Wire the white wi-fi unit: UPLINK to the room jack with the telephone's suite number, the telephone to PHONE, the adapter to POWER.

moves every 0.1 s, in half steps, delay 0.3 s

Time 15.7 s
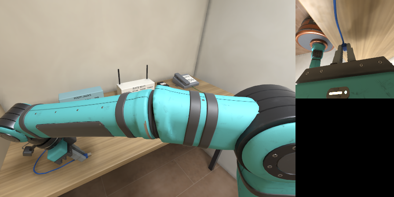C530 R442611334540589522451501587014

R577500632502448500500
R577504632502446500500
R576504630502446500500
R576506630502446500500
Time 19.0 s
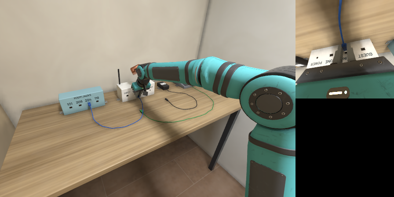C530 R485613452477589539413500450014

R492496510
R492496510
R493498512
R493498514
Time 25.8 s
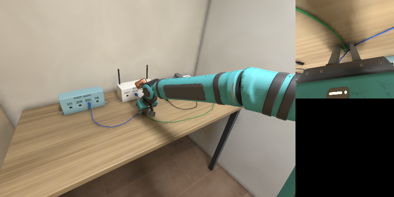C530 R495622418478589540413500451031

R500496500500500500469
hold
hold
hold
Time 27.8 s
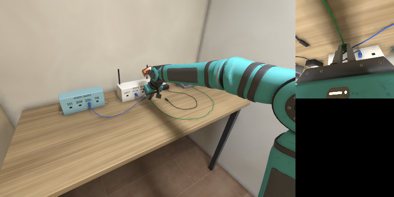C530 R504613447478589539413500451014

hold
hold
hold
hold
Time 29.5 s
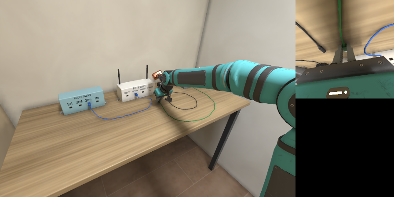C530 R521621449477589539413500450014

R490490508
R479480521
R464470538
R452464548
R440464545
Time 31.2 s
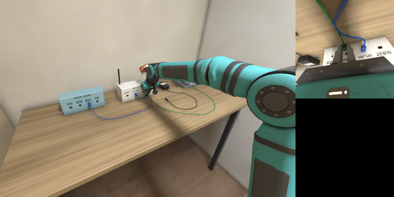C530 R499613457477589540413500450014

R494496506
R492496510
R493494512
R493494512
R494496510
R492498510
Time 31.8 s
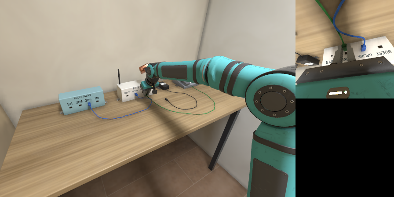C530 R499613458477589540413500450014

R492498510
R492496510
R493496512
R493496512
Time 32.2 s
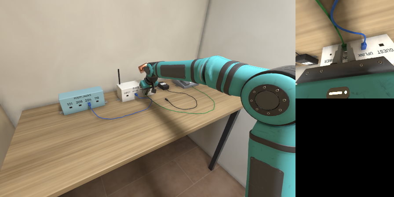C530 R498613460477589540413500450014

R491496512
R491496512
R491496512
R492496510
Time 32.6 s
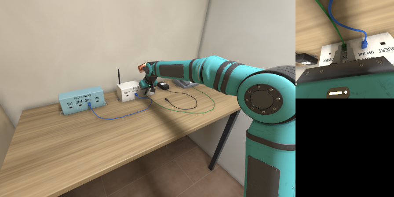C530 R497613462477589539413500450014

R494496506502500502500
hold
hold
R498496498
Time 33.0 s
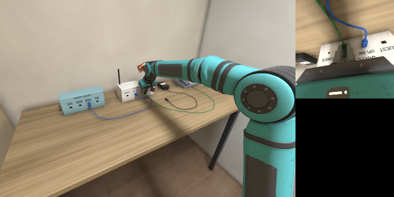C530 R496613463478589539413500450014

R502496494
R502496492
hold
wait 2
R500496496500500500500
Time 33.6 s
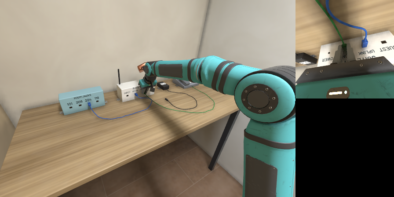C530 R496613463477589540413500450014

hold
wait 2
R502496496500500500518
hold
hold
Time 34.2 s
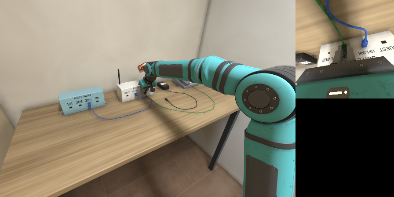C530 R496613463477589540413500451014

hold
hold
hold
R507484484
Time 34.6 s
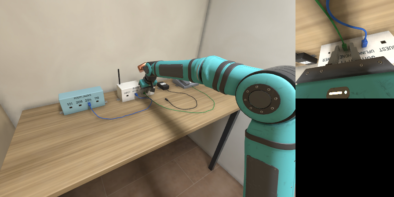C530 R496613463477589540413500451032

R519470469502500500500
R544456452504502502500
R569454445
R596468451504504502500
R614490462504504502500
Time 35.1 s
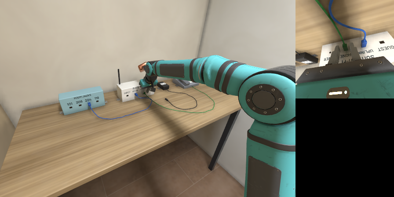C530 R498611461477589540413500451032

R625510476504504502500
R629520484504504502500
R625522486
R615522486
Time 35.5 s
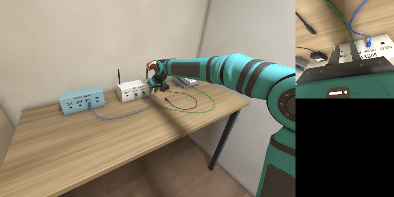C530 R513606454477587543412500452032

R594518489502502500500
R568512493
R540506494502502500500
hold
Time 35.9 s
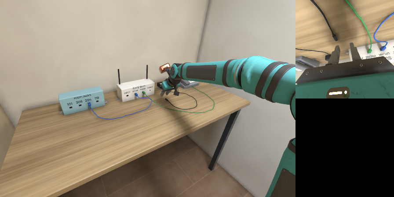C530 R532610453476586544412500453032

hold
hold
R500496498
hold
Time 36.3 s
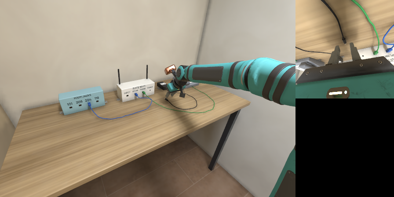C530 R539612452476586545411500454032

R498504502
R494520510
R491536518
R489544521
R491542518
R493536514
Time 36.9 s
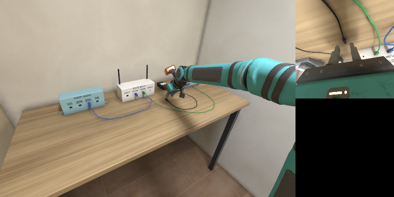C530 R539613453477586545411500454032

R494526510
hold
R500504500
hold
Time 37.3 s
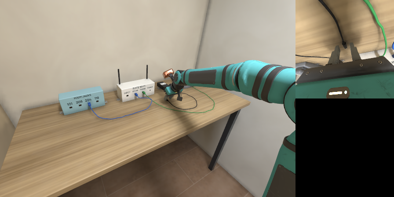C530 R537621457477586545411500454032

hold
hold
R500496498500500500468
hold
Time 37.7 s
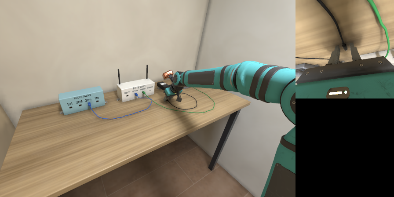C530 R537622457477586545411500454032

hold
hold
R498494498
R496482498
R488464499
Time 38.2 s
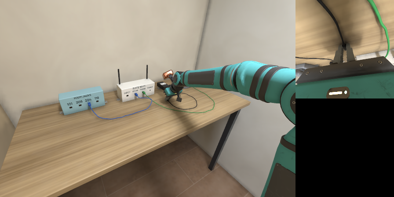C530 R537622457477586545411500454011

R468446500500498500500
R442434503500496500500
R414448508500494500500
R397468515
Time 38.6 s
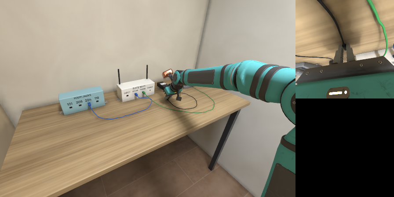C530 R536619457477586545411500454011

R399490525500496500500
R409498532500496502500
R436500537
R458500534
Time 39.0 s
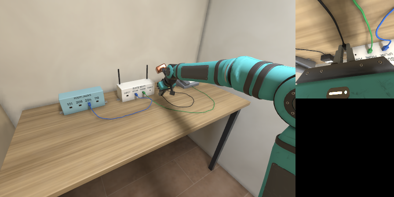C530 R523612459476586544412500452011

R479498523
hold
hold
hold
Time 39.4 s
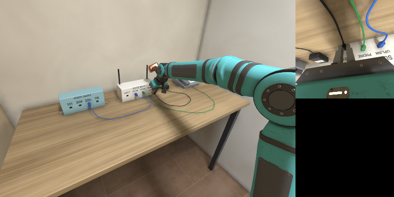C530 R512613465475586544413500451011

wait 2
R498496500
R498496504
R496496506
R496498508
